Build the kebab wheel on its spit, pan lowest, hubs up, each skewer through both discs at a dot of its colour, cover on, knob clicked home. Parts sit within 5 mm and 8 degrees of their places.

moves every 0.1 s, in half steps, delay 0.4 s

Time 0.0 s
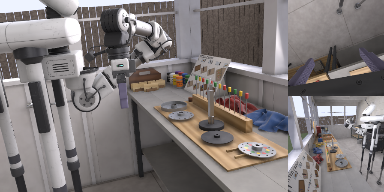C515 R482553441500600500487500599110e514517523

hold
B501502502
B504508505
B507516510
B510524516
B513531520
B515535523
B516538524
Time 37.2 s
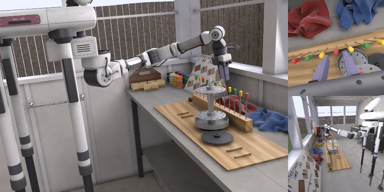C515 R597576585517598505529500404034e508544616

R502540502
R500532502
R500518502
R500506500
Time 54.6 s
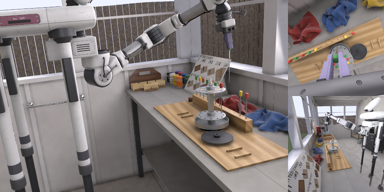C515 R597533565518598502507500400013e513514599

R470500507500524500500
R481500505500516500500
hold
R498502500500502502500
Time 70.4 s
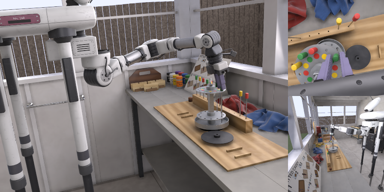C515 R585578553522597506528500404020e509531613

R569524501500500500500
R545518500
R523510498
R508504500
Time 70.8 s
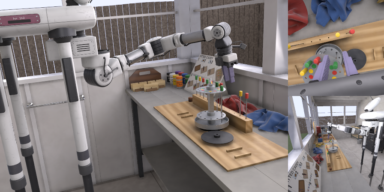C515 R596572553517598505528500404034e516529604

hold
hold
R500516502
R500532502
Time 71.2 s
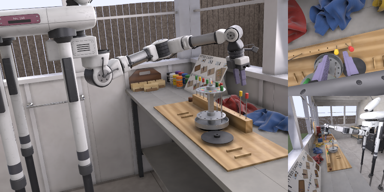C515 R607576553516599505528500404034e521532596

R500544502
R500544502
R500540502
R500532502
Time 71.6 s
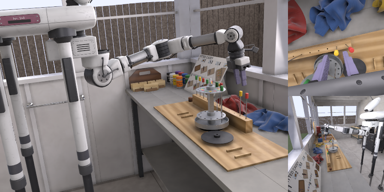C515 R607577553517598505528500404034e521532596

R500518500
hold
hold
R500500500500500500474
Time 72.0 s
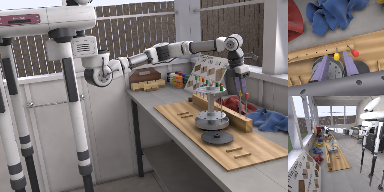C515 R607586554517598505528500404034e521536598

R500500500
hold
hold
hold
hold
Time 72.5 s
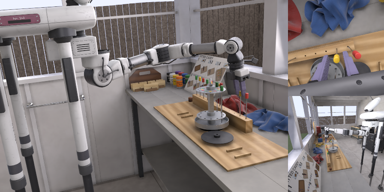C515 R607588554517598505528500404034e521538598

R500490500
R500474500
R500450500
R500428500
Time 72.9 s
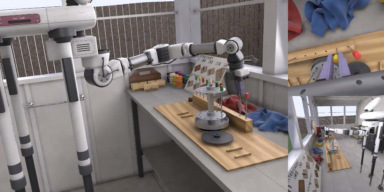C515 R607588554517598505528500404013e521538598

R500410500
R498402498
R496398501500496500500
R493398505500494500500e498456477
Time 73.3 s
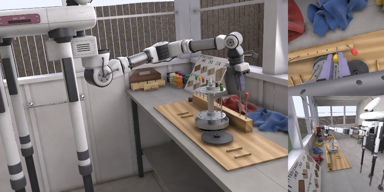C515 R607581554517598505528500404013e521535598

R486400508500490500500
R478402508500482500500
R469408512500476500500
R460422517500470500500
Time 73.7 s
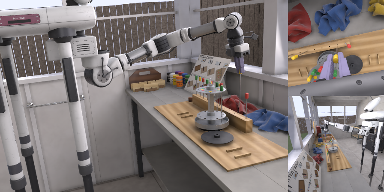C515 R607559554517598505530500405013e520525594

R457442520502466500500
R456460520502466502500
R456476520500468502500
R460486519500468500500
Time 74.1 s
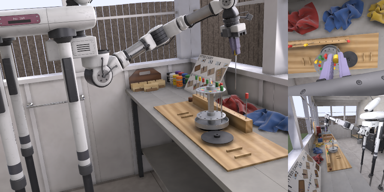C515 R601538556516598507544499410013e518514591

R466492516500474500500
R476496510500482502500
R487500506500490502500
R496500501500496500500
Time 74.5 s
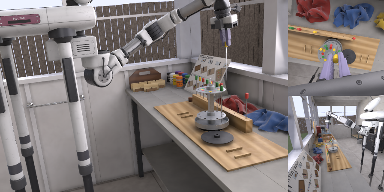C515 R591530560514598511565500424013e512508594

hold
hold
hold
R508512489
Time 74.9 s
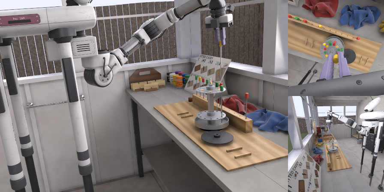C515 R587530562512598513574500432013e509506598

R514522482502500498500
R511532486
R505538495
R500540500
R500542500
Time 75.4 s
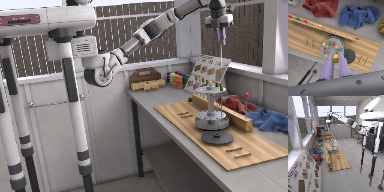C515 R587530561512598513574500432013e510507598

R500554500
R500570502
R500584502e503546527
R500594502
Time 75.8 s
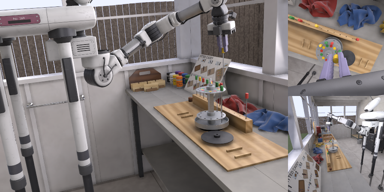C515 R589538560513598514574500432013e511510599

R500598500
R498594502
R498580502
R500560500
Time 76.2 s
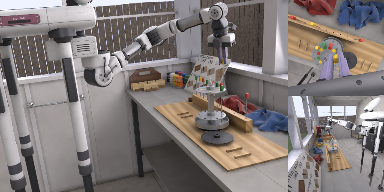C515 R589553560513598514574500432013e511517603

R500542500
R500528500500500500510
R500514500500500500507
R500504500
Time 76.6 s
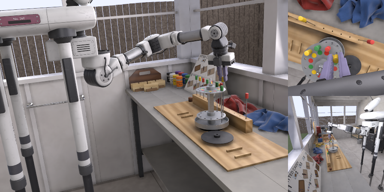C515 R589573560512598514574500432013e512526608

hold
hold
hold
hold
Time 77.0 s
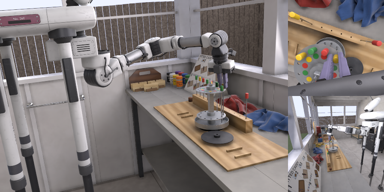C515 R589580560512598514574500432013e512529609

hold
R500482500
R500466500500500500514
R505458495500508500500
R510462492500516500500
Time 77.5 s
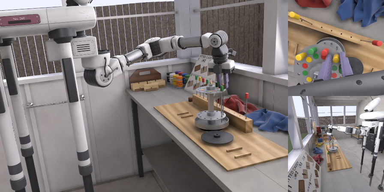C515 R589580560513598514574500432020e512529609

R512476490500524500500
R512488490500532500500
R512496488498536502500
R514500488498536502500
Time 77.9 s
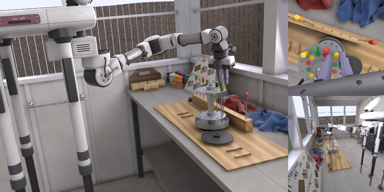C515 R589574560513598514572500431022e512527608

R517502487500534500500
R519502483500534500500
R529506475500528500500
R544512463500520500500
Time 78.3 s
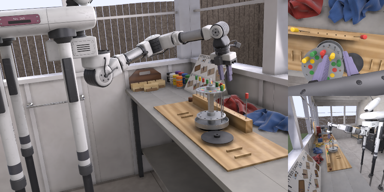C515 R592570557515598510555500416034e513526606

R558520454500510500500
R562522451
R549518458
R532512471
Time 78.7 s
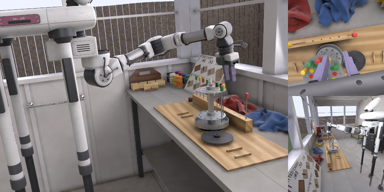C515 R596571554516598506533500406034e516528603

R517504487
hold
hold
hold
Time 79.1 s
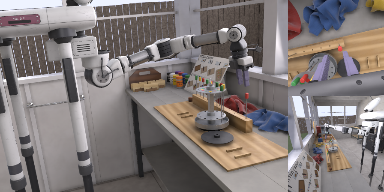C515 R608575544516599505528500404034e524531590

R500516502
R502534502
R502544502
R500544502
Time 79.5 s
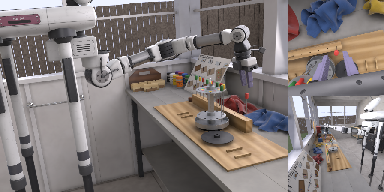C515 R610576542517598505529500404034e525531587

R500540502
R500530500
R500518498
hold
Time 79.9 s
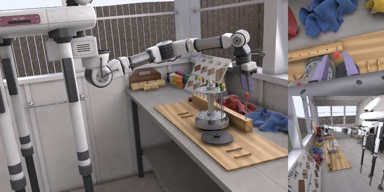C515 R611582542517598505529500404034e526534588

R500500500
R500498500500500500474
hold
R500500500
